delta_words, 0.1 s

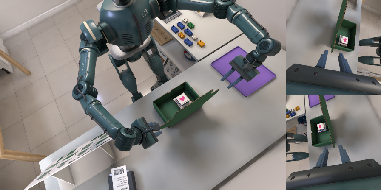R -44 720 184, 46 81 36, 51 10 -85, 34. L 291 722 391, -52 82 -22, -52 -11 84, 34. Base. Camera 1765, -13 89 44, 99 14 0

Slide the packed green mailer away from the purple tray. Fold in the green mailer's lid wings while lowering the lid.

R right 7 down 14 away 7 close 16 L left 10 down 14 near 4 tipaway 0 close 16 B500500500
